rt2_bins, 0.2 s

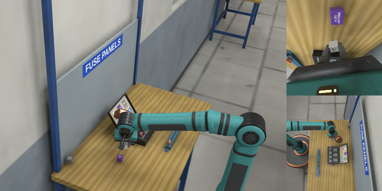R 554 -228 914, -1 -36 -93, 100 -1 -1, 25. Camera 617 1121 2108, -8 -83 -55, -100 4 9

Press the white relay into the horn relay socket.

0 127 121 134 128 127 174 255
